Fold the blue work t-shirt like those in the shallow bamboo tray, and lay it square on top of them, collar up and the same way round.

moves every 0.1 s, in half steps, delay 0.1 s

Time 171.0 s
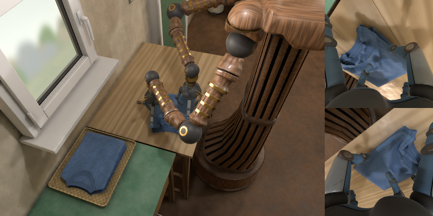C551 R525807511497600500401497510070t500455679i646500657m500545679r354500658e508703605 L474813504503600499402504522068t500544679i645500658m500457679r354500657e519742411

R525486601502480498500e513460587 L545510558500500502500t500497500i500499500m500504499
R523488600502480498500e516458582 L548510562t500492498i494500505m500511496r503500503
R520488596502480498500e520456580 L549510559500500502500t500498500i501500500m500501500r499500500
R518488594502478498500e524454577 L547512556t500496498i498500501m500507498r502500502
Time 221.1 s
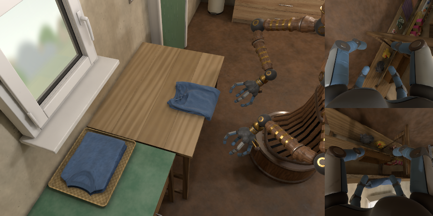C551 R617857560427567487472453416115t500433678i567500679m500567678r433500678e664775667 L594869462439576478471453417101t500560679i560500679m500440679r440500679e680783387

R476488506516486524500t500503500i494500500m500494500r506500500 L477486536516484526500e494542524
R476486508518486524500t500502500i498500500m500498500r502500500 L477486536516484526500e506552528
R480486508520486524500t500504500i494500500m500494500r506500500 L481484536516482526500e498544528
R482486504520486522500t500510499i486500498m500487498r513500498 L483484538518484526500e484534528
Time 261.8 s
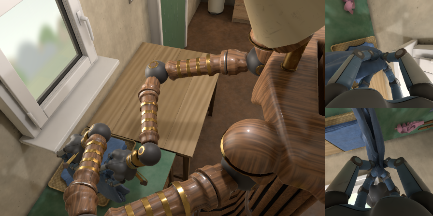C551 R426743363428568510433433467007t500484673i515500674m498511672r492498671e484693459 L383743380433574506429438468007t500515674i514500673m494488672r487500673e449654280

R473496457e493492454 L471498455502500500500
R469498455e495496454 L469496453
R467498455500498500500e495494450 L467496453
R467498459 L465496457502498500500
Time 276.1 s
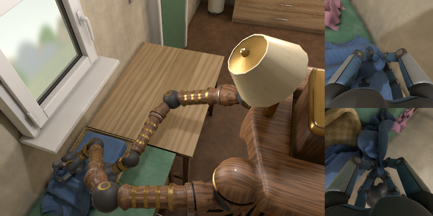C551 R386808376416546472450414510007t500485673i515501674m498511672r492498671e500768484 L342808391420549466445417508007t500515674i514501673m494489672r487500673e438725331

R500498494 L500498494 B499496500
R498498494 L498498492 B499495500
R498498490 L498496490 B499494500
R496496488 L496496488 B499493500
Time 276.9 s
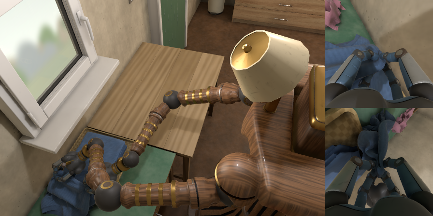C551 R386809375416546472450414510007t500485673i515501674m498511672r492498671e500768484 L342809391420550466445417507007t500515674i514501673m494489672r487500673e440725332

R492496480e485492476 L492496480 B498488500
R490498478e485492474 L489498476 B498487500
R489498476e487496472 L487498476 B498486500
R489498476e489496470 L487496476 B498486500
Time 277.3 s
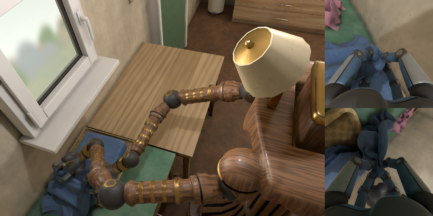C551 R386808375416546472450414510007t500485673i515501674m498511672r492498671e500767484 L342808391420549466445417507007t500515674i514501673m494489672r487500673e443725333

R489498474e489496468 L489498476 B498485500
R489496474e489494468 L487496472 B498484500
R489498474e489494466 L487498472 B497484500
R487498474e489494464 L487496474 B497484500
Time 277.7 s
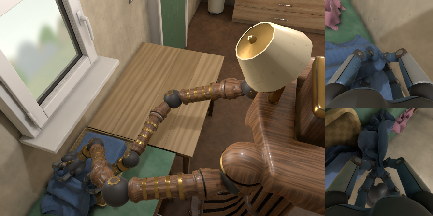C551 R386809376416546472450414510007t500485673i515501674m498511672r492498671e501766483 L342809391420549466445417508007t500515674i514501673m494489672r487500673e446725335

R487496472e489494464 L487498472 B497484499
R487496470e489494462 L487498470 B498483500
R485496472e491494462 L487498472 B498483500
R487498472e491494460 L487496474 B498483500
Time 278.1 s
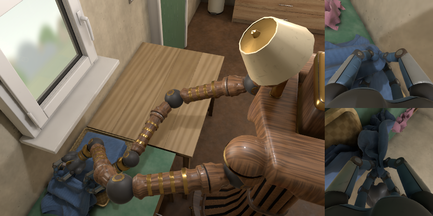C551 R386809375416546472450414510007t500485673i515501674m498511672r492498671e502764482 L342809391420549466445417507007t500515674i514501673m494489672r487500673e450724338

R487498474e491494460 L487496472 B497484500
R489498472e493494462 L487496472 B497484500
R489496472e493492462 L487498472 B497484500
R489496476e493492462 L487498474 B498484500
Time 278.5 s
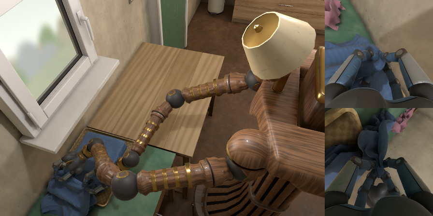C551 R386809376416546472450414510007t500485673i515501674m498511672r492498671e504763481 L342809391420550466445417508007t500515674i514501673m494489672r487500673e454724341

R489496476e495494462 L487498476 B498485500
R490498478e495494462 L489496476 B498486500
R489498476e495492462 L489496476 B498487500
R492496478 L490496478 B498487500
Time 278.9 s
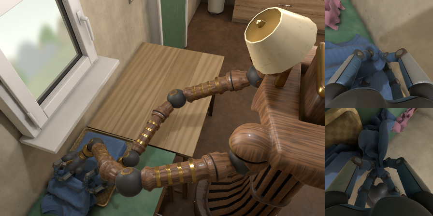C551 R386809376416546472450414510007t500485673i515501674m498511672r492498671e506761480 L342809391420550466445417508007t500515674i514501673m494489672r487500673e458724344

R494496480 L492498482 B498488500
R494496484 L494496482 B498489500
R494498484 L494496484 B499490500
R496498484 L494496484 B499491500
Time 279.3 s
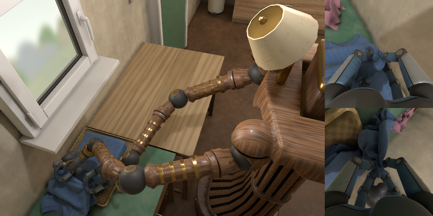C551 R386808376416546472450414510007t500485673i515501674m498511672r492498671e508760478 L342809391420549466445417508007t500515674i514501673m494489672r487500673e461724347

R496498486 L494498486 B499492500
R496496490 L496498488 B499493500
R500496492 L498496492 B499494500
R500496494 L500496494 B499496500
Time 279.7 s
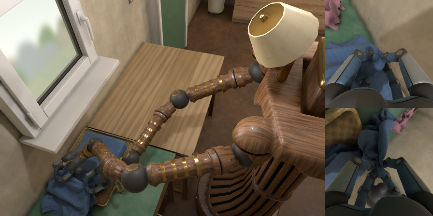C551 R386809376416546472450414510007t500485673i515501674m498511672r492498671e509759477 L342809391420550466445417508007t500515674i514501673m494489672r487500673e463724348

L500496496 B499497500
R502498498
hold
hold
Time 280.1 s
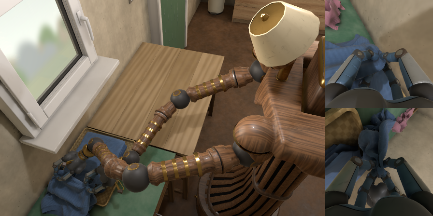C551 R386809376416546472450414510007t500485673i515501674m498511672r492498671e510759477 L342808391420549466445417508007t500515674i514501673m494489672r487500673e464724349

hold
hold
R506494506 L506494506498500500500
R506492510498500502500 L506494510496500502500
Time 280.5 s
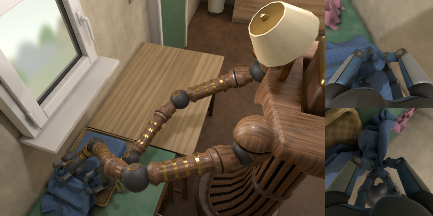C551 R386809376416546472450414510007t500485673i515501674m498511672r492498671e510759476 L342809391420549466445417508007t500515674i514501673m494489672r487500673e464724349

R508492516 L508492514
R508494518498500502500 L508492516
R510492518496500502500 L510492518496500500500
R512492522 L512492522
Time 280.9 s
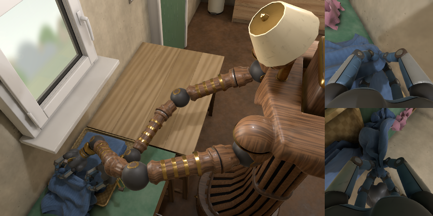C551 R387807379415544471451413511007t500485673i515501674m498511672r492498671e511760480 L343807394420548465446416509007t500515674i514501673m494489672r487500673e463724350

R515492528496500500500 L515490526496500502500
R517490530496500502500 L515490530496500502500
R517490534496500502500e505508538 L517490536496500502500
R519492536496500502500e505506540 L519490536496500502500
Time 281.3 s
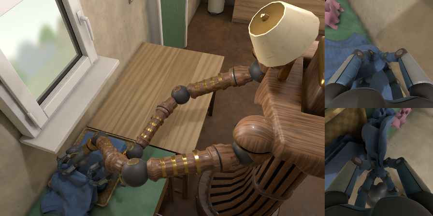C551 R390806385415543470452413513007t500485673i515501674m498511672r492498671e512763488 L346806400419547464447416512007t500515674i514501673m494489672r487500673e463724354

R519492538496500502500 L519492536496500502500
R519494536496500500500 L519492538496500502500
R519494536496500500500 L519494538496500500500
R517494538496500502500 L519494536496498500500
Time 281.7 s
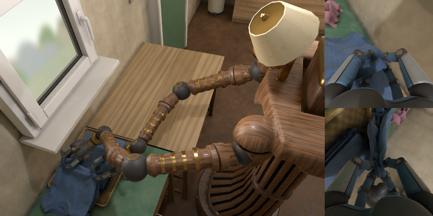C551 R393805393414542469452413516007t500485673i515501674m498511672r492498671e513765498 L349805408419545463448416514007t500515674i514501673m494489672r487500673e462724359

R517496538496500502500e511512536 L517496538496500502500
R517498536e511508534 L515498536496500502500e497508540
R515498536496500502500e513510532 L517500536
R517500536 L517498536496500502500
